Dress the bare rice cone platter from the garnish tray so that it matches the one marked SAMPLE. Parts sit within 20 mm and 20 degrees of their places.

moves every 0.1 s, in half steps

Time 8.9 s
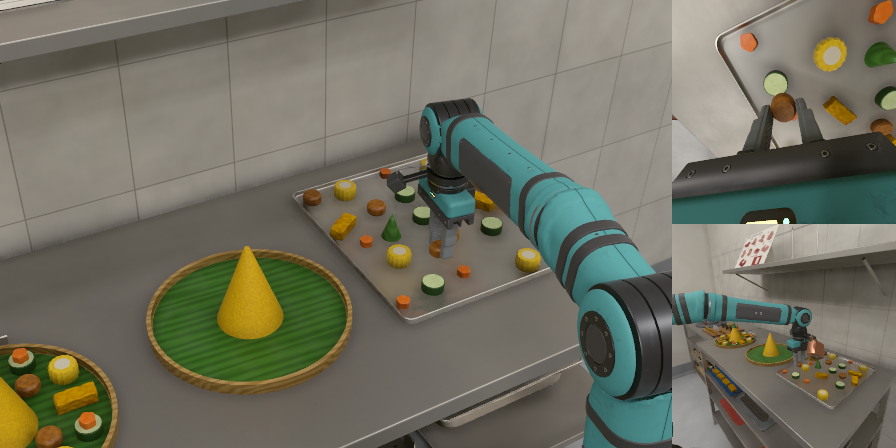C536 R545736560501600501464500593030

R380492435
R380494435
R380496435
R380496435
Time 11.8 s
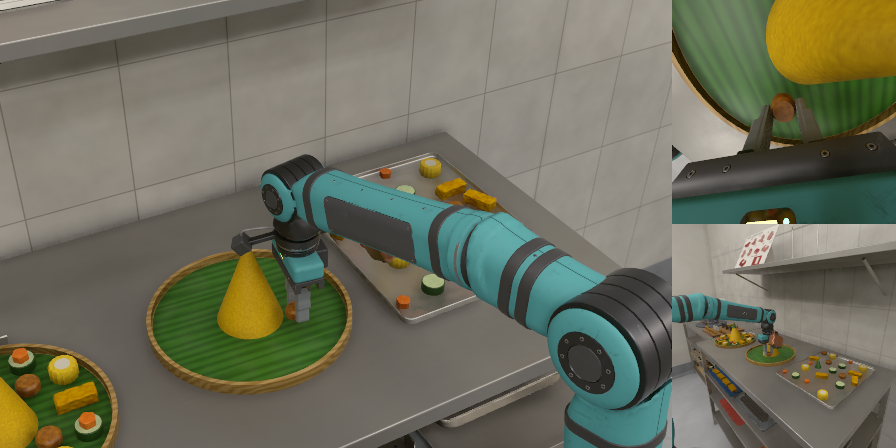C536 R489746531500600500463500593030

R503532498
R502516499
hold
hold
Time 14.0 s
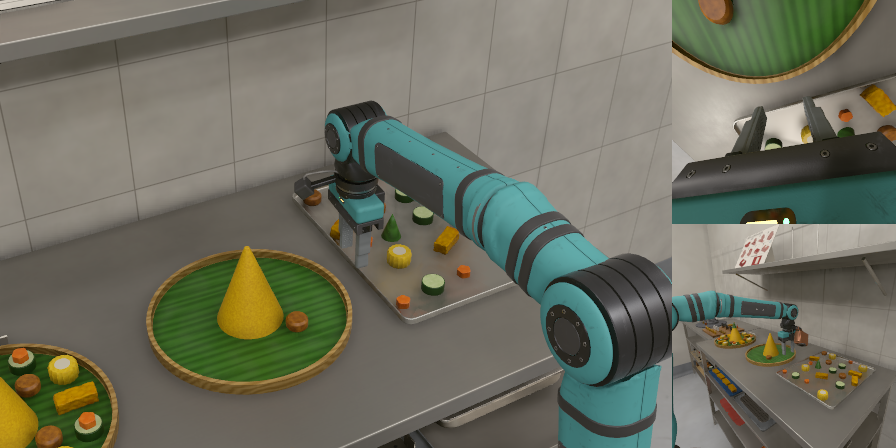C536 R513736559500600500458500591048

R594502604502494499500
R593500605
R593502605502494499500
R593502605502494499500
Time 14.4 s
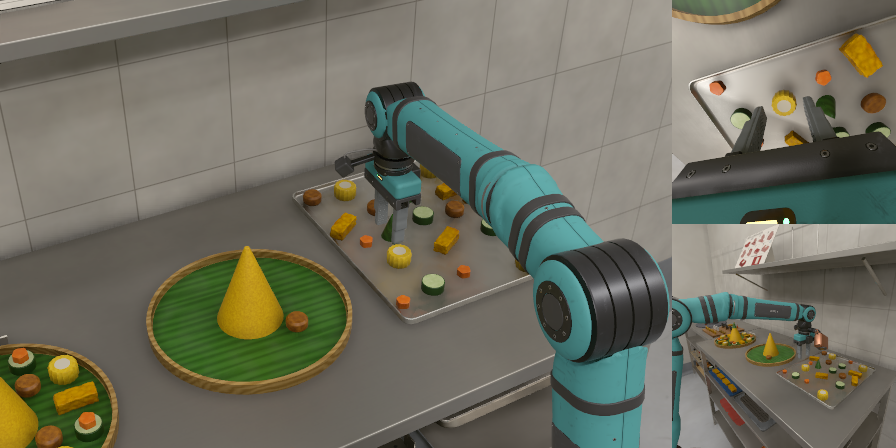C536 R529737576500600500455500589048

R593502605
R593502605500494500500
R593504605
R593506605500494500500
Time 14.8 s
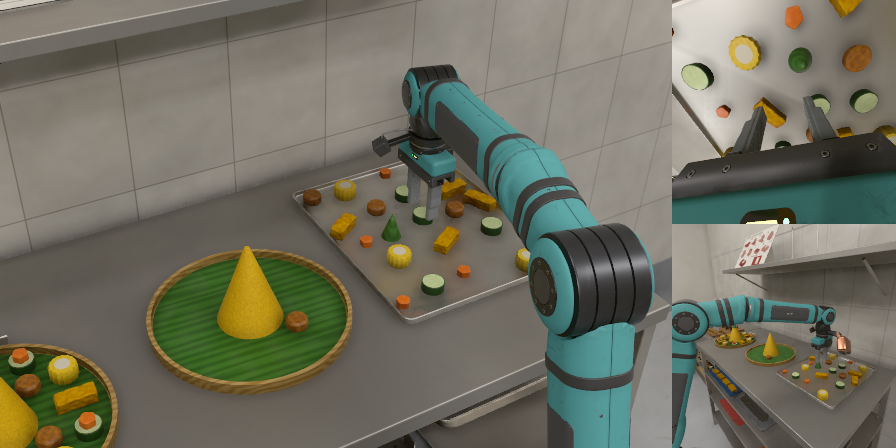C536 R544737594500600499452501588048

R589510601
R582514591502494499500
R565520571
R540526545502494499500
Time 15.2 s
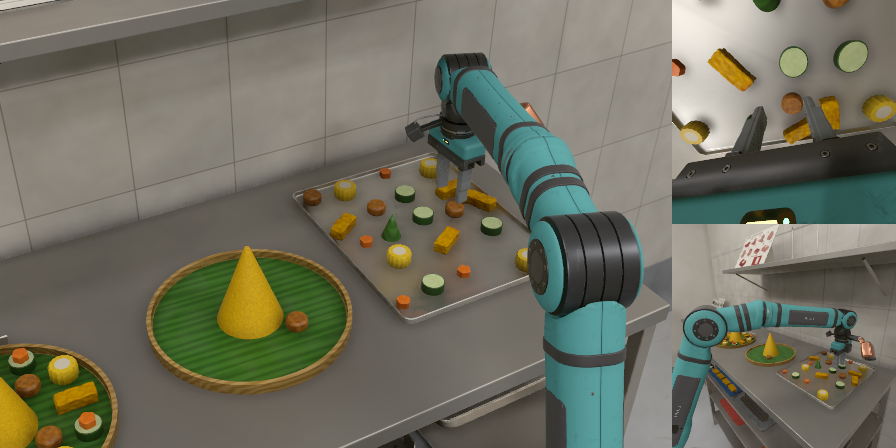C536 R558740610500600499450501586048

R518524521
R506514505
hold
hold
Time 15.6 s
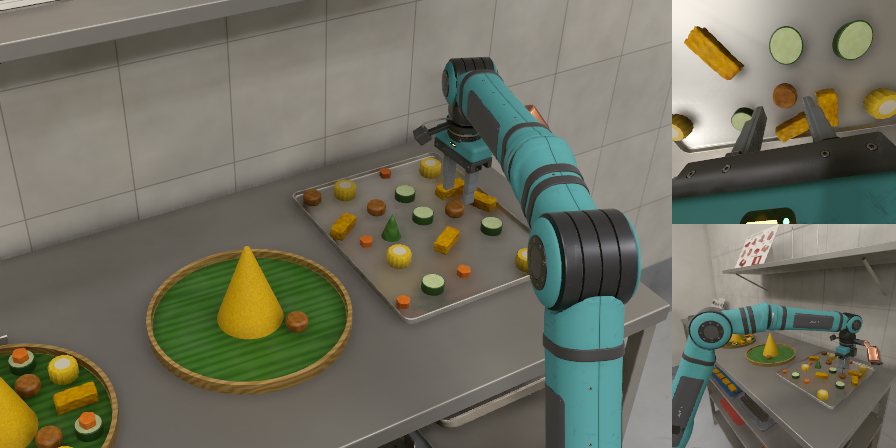C536 R561743613500600500448500585048

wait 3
R498496497
R495496496
hold
hold
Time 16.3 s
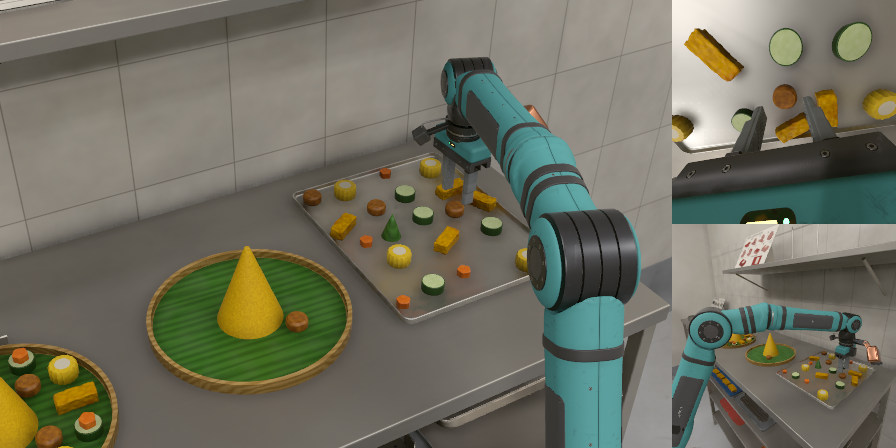C536 R561743613500600500448500585048

hold
hold
R500514497
R500528497
R500540497
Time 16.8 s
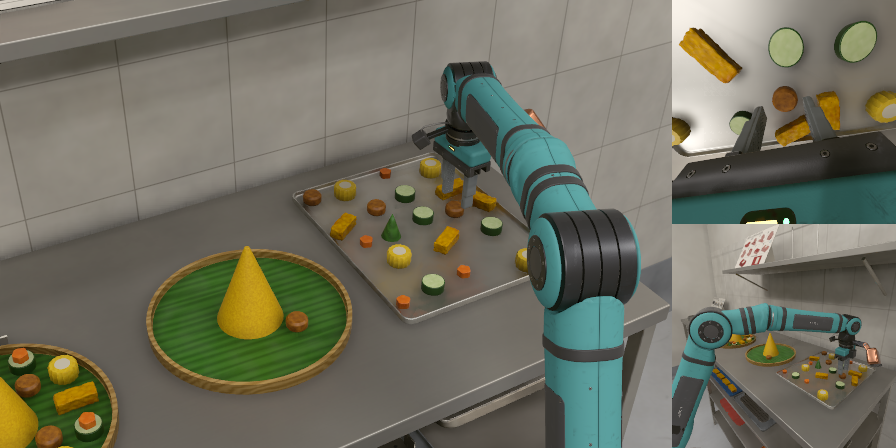C536 R561746613500600500448500585048

R499540498500500500497
R499532498
R499522498500500500497
hold
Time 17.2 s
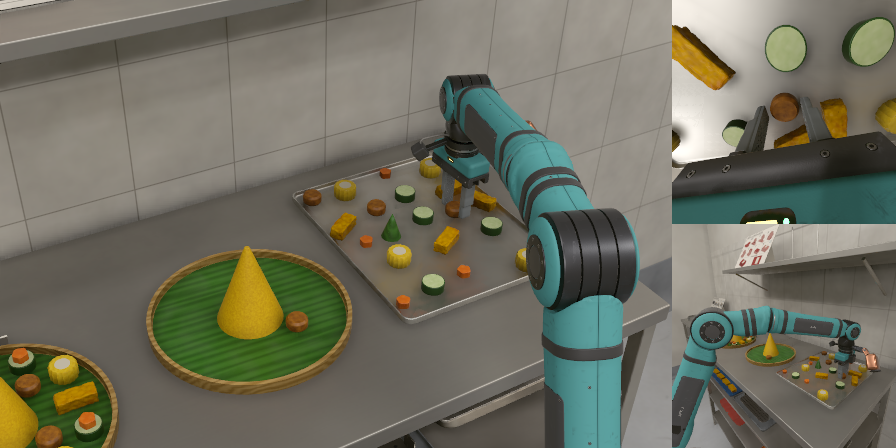C536 R561752613500600500448500585042

R500504497500500500497
hold
R499498498503500500497
hold
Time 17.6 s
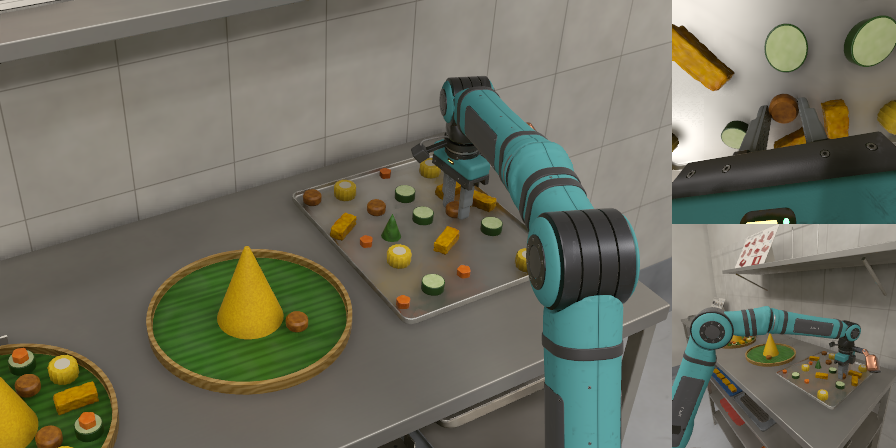C536 R561752613500600500448500585036

R499496498500500500497
R500496497500500500500
hold
hold
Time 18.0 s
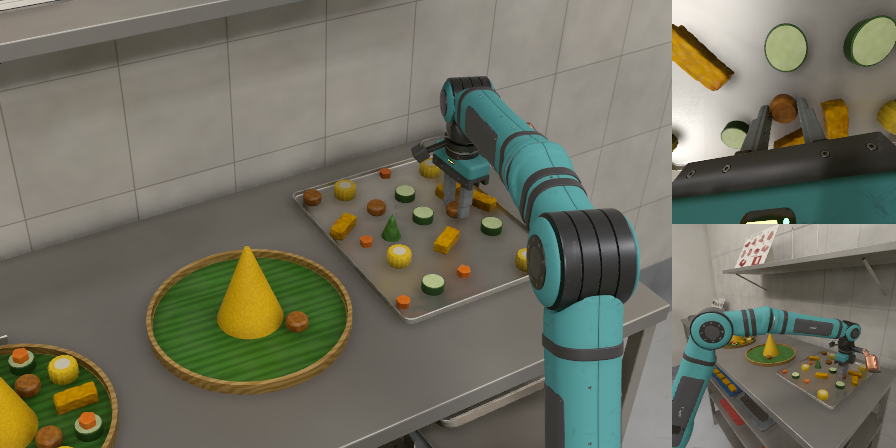C536 R561752613500600500448500585034

R498496497500500500497
R498496497500500500496
hold
hold
hold
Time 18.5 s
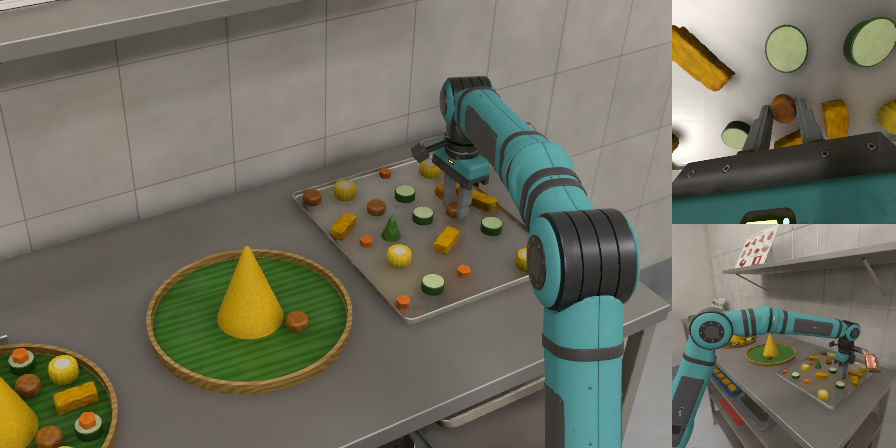C536 R561752613500600500448500585031

R499480498
R496460498
R481434491500498500500
R461422484500496500500
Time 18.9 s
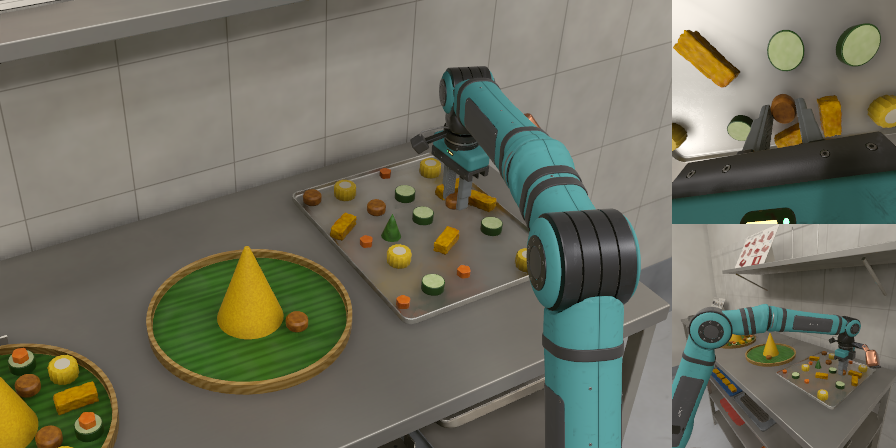C536 R559746612500600500448500585030

R427428475500494500500
R397446464500494500500
R376466457500494500500
R369480450500494500500
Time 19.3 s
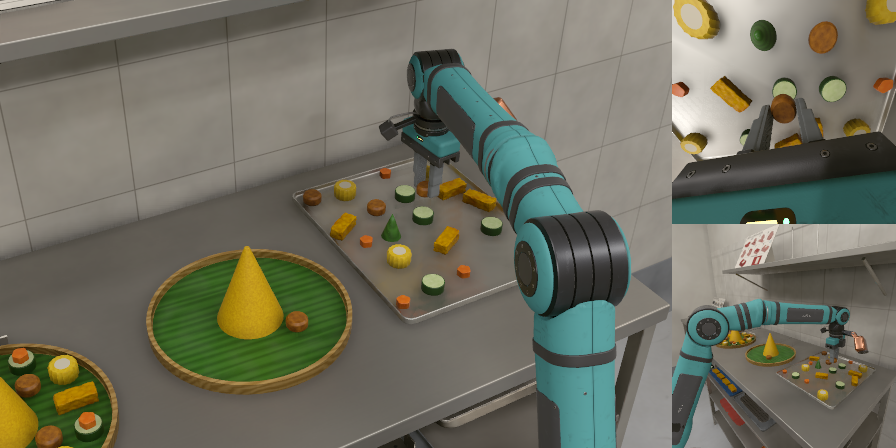C536 R543737607500600500445500583031

R371488446500494500500
R370492442500494500500
R374494437500494500500
R377494432500494500500
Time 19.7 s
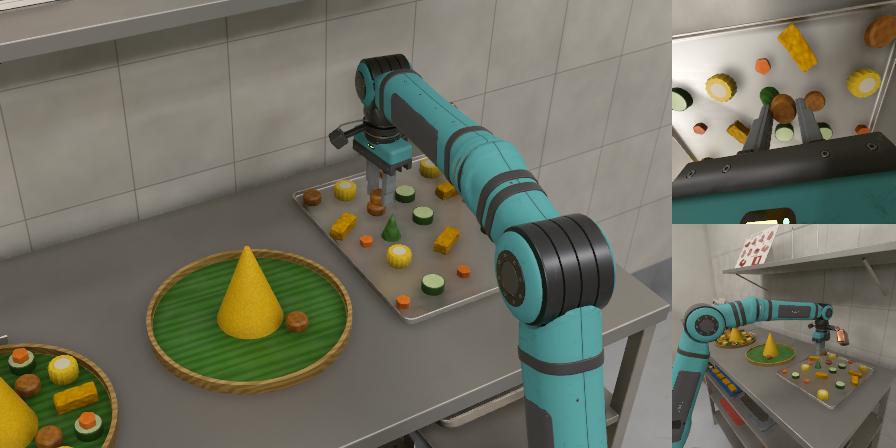C536 R521736598501600500442500581031

R383494425501494502500
R386496420500494503500
R390498412500494503500
R394498407498494501500
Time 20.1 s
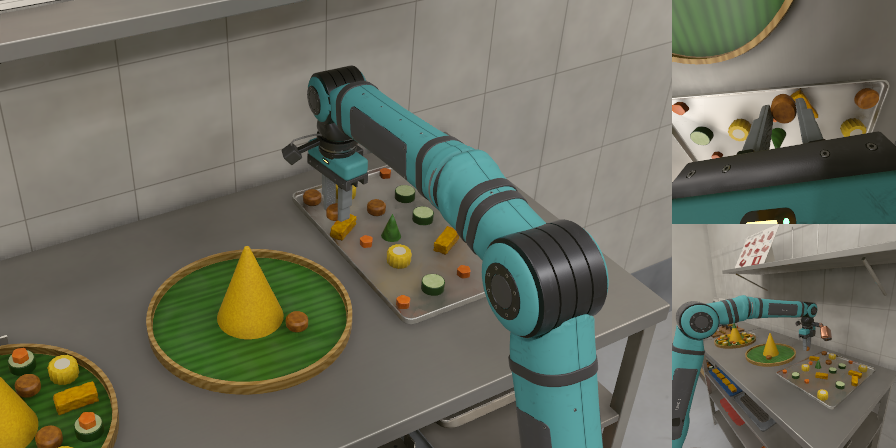C536 R502736585500600500439500579031

R397498402500494500500
R402500398500494500500
R407506397498494501500
R412514398498494501500
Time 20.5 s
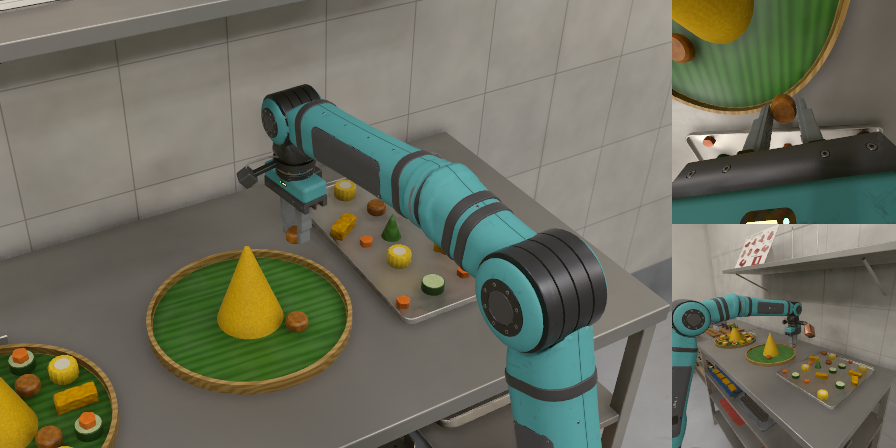C536 R487737570501600500437500578031

R425530409498494501500
R440548425498494501500
R463558450
R481560474
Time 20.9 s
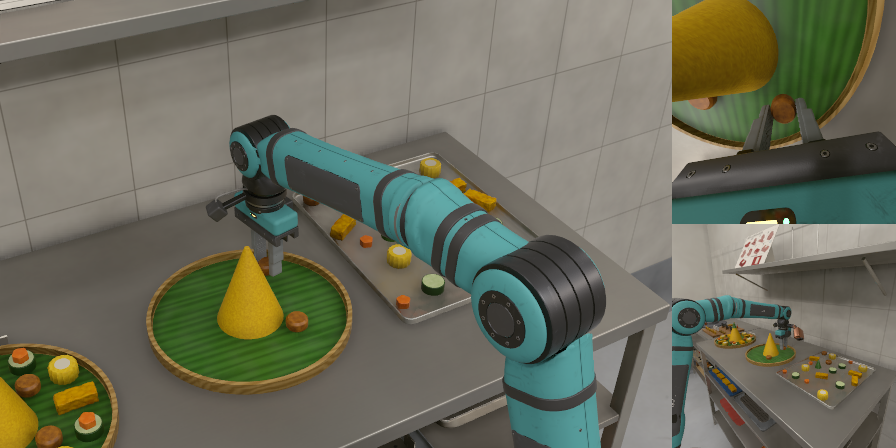C536 R475745557501600500434500575031

R494548489501498502500
R500534497
R503518498
R503506498500500500500
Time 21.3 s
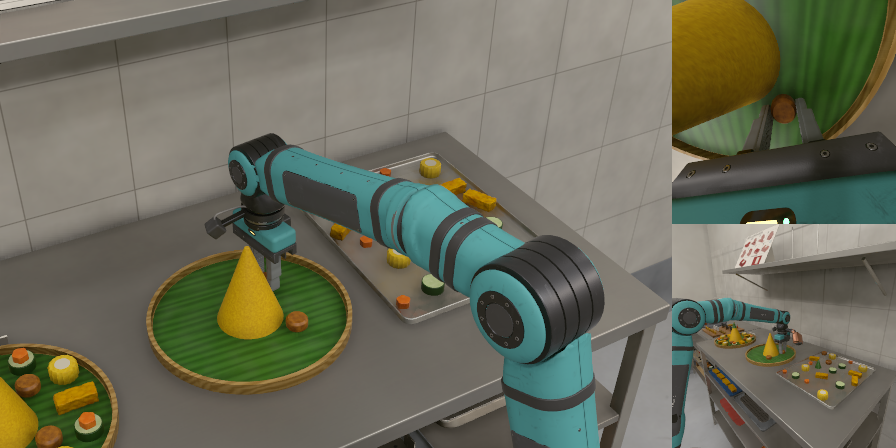C536 R474751556500600500434500575031

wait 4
R503496500
R506496501
hold
hold
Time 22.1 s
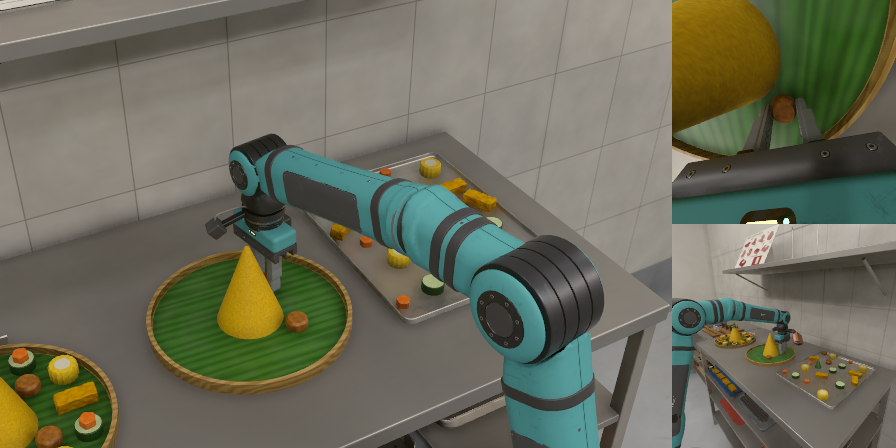C536 R475751556500600500434500575031

hold
hold
R503498500500500500513
hold
hold
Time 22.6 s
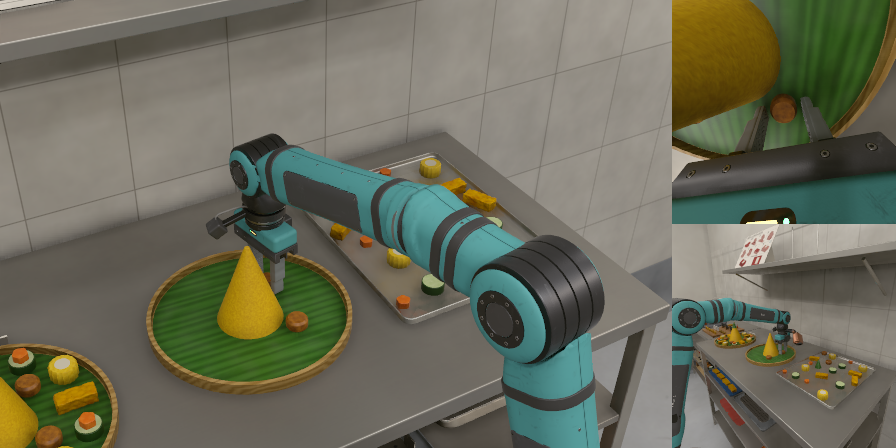C536 R475751556500600500434500575044

hold
R502488499
R502470499
R508446504
R519424519500496500500
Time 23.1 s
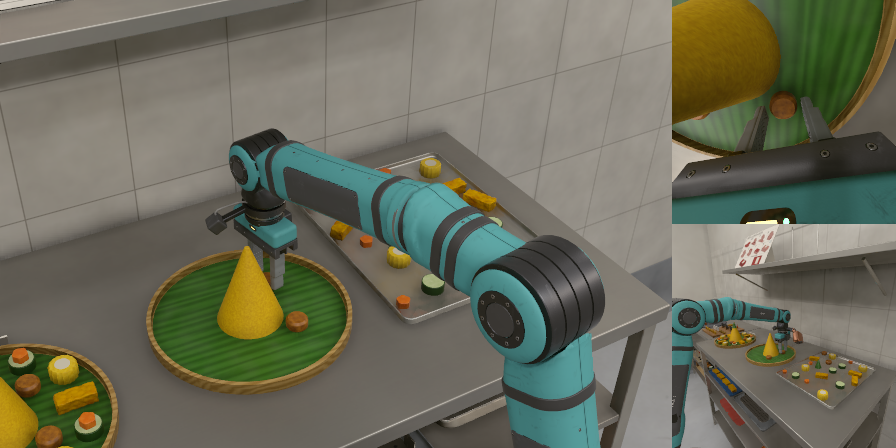C536 R475748556500600500434500575044

R538422541500494500504
R560438570500492500500
R578464592500492500500
R590482605500492500500
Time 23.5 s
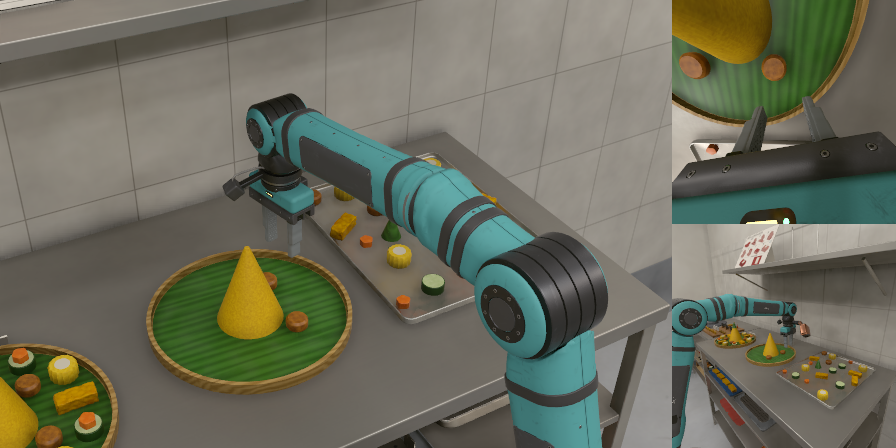C536 R483737566500600500431500572048

R594494610500492500500
R594498610501494502500
R594500610501494502500
R594502610500494500500
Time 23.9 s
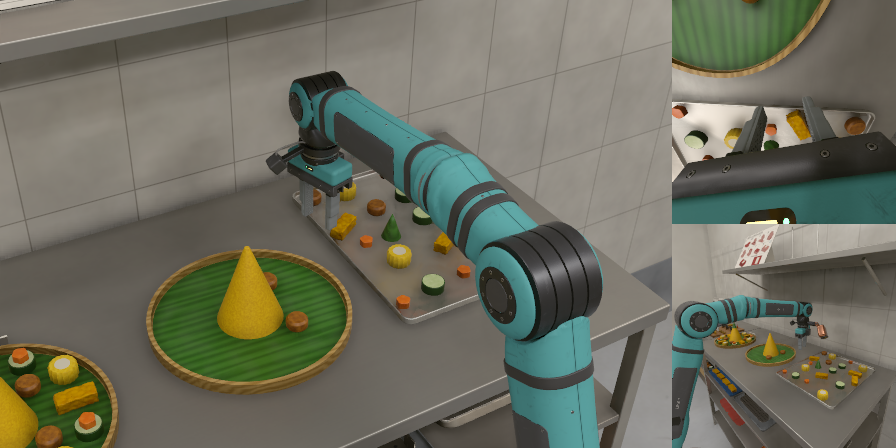C536 R498737584500600500428500569048

R594502610502492499500
R594506610502492499500
R591508607502492499500
R585514599502494499500
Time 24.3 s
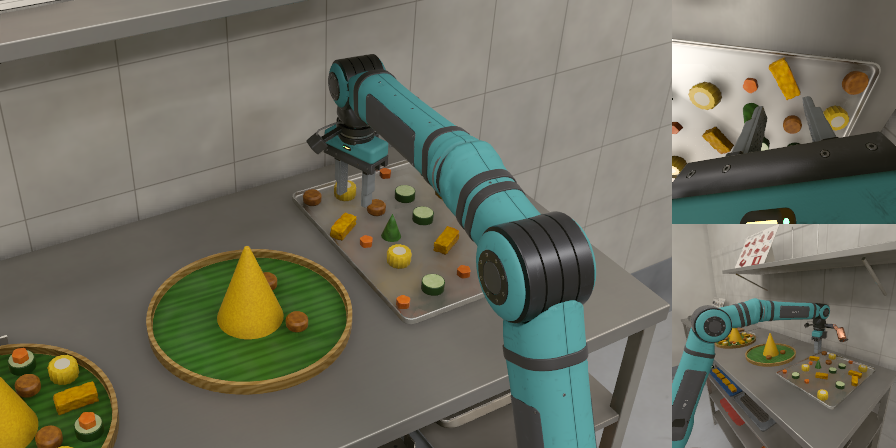C536 R514738603500600500425500566048

R569522580500494500500
R545528551500494500500
R522528526500494500500
hold
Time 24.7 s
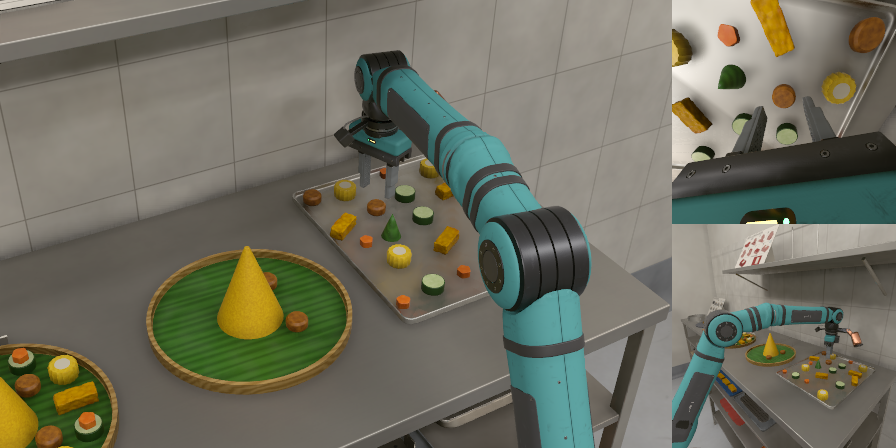C536 R523742614500600499422500563048

R500506500502498499500
hold
hold
R500498497
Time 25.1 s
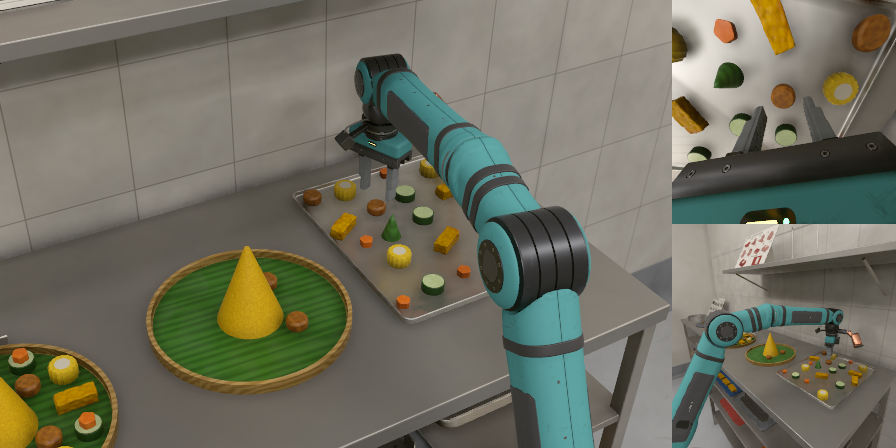C536 R524744614500600500422500563048

hold
R500498497
R498498497
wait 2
R500498497
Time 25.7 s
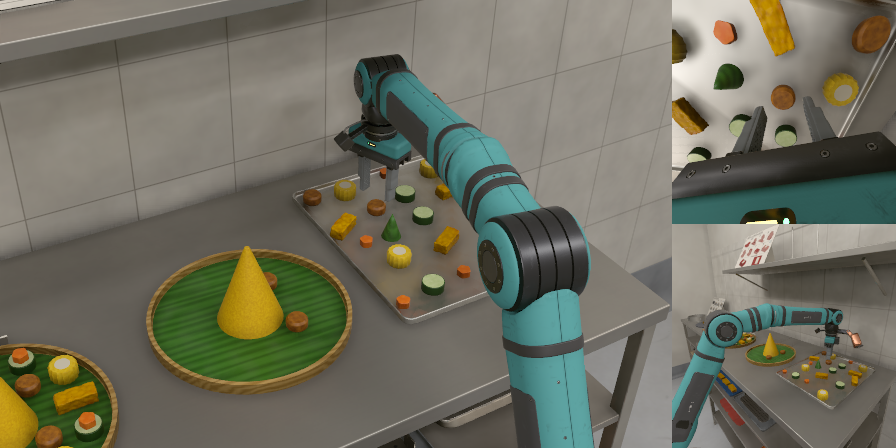C536 R523744614500600500422500563048

hold
hold
R502512496
R504526495
R504538495
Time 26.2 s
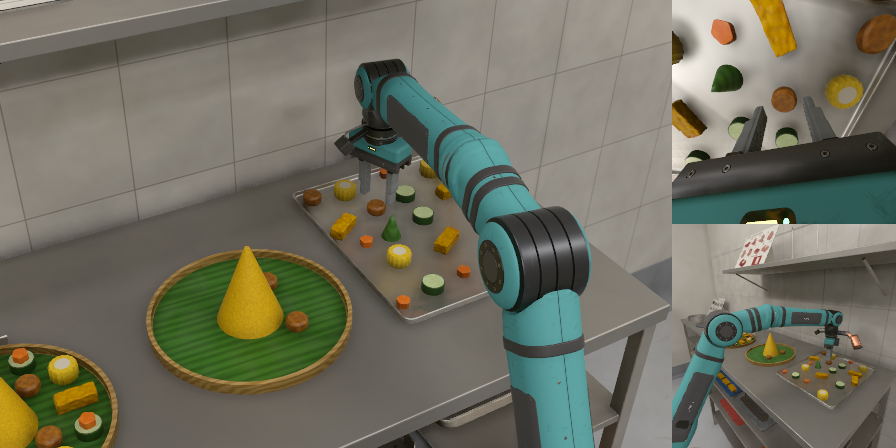C536 R524746614500600500422500563048

R502540496500500500497
R500532497
R500522497500500500497
hold
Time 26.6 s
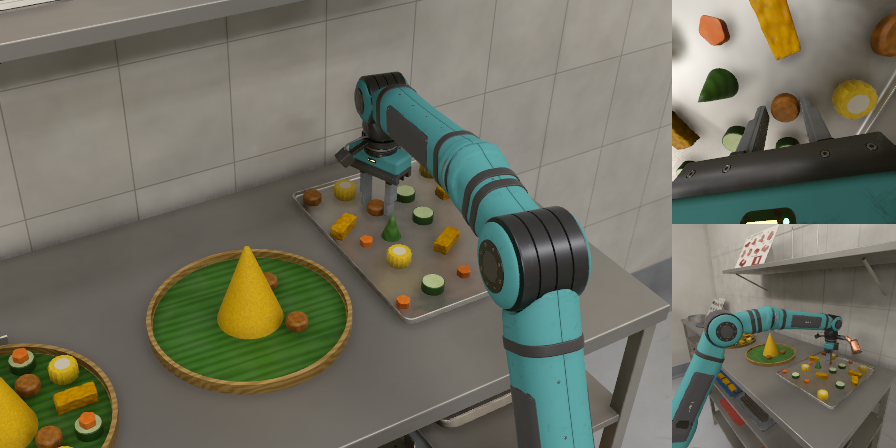C536 R524752613500600500422500563042

hold
hold
R500496497501500502497
R499498498501500502496
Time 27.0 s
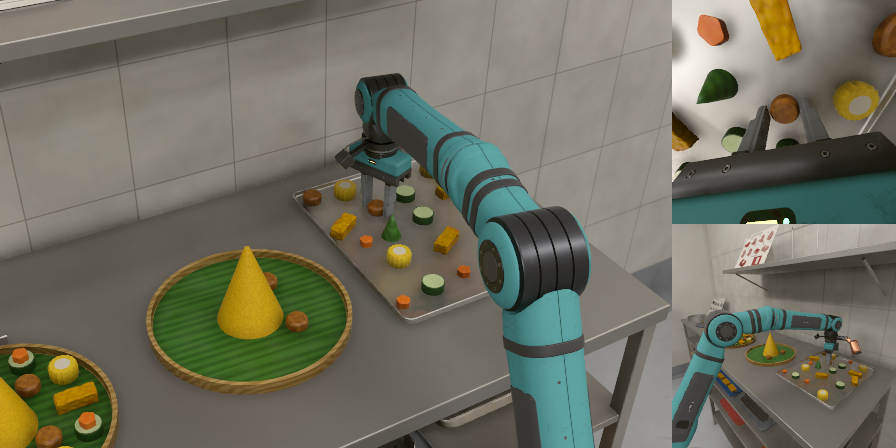C536 R524752613500600500422500563038

hold
R500498500500500500497
hold
R500496497
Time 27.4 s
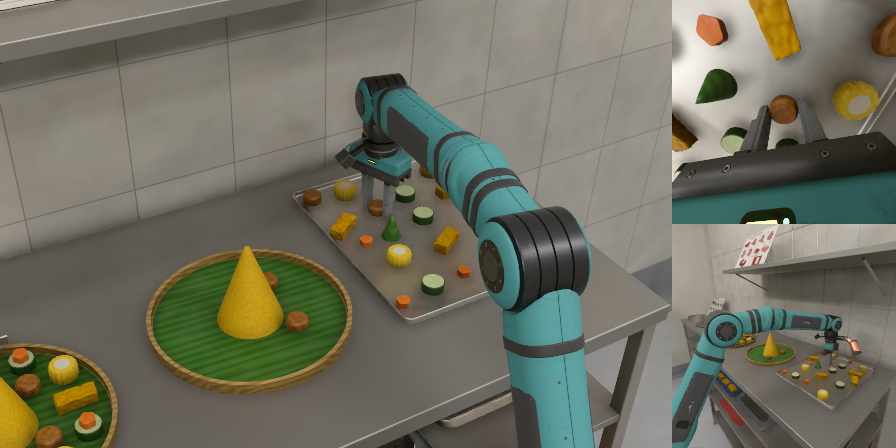C536 R524752613500600500422500563035

R500496497500500500497
hold
hold
hold
R500480497
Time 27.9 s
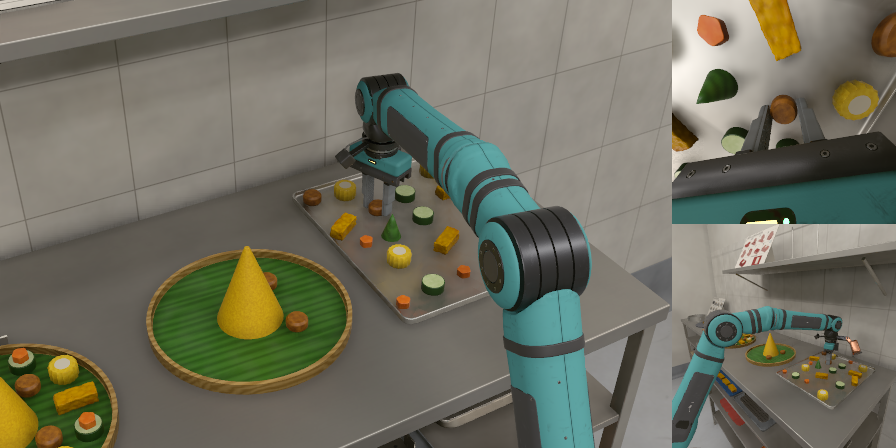C536 R524752613500600500422500563033

R499460496502496499497
R488434487502482499496
R473422470500468500509
R448428446500458500497
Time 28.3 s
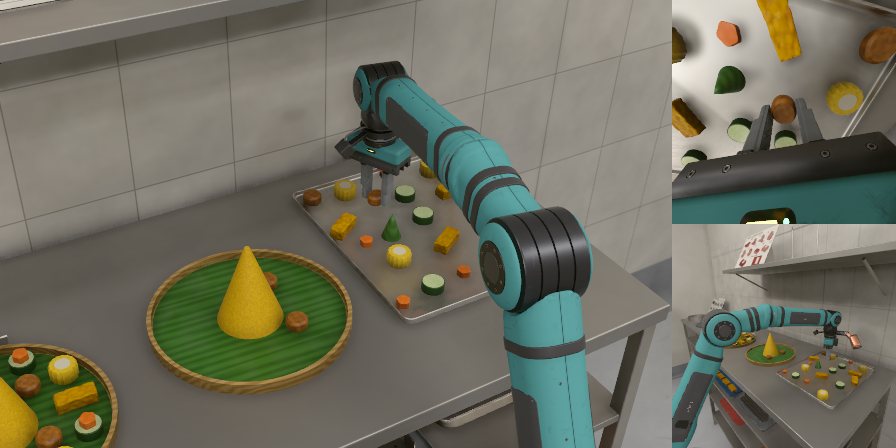C536 R522744612500600500417500556031

R427446425500456500509
R411466409500454500500
R403480403500454500500
R402488401498454501500
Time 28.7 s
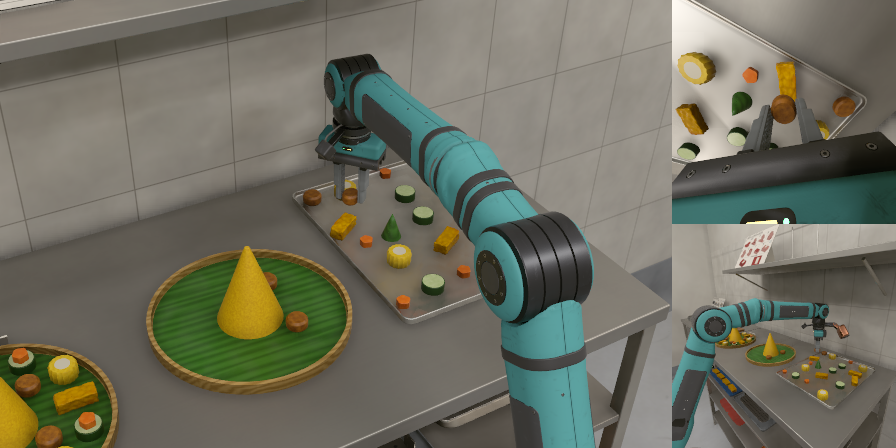C536 R509737599500600500405500532031

R403492403498454501500
R403494403498454501500
R403496403501454502500
R402494401501454502500
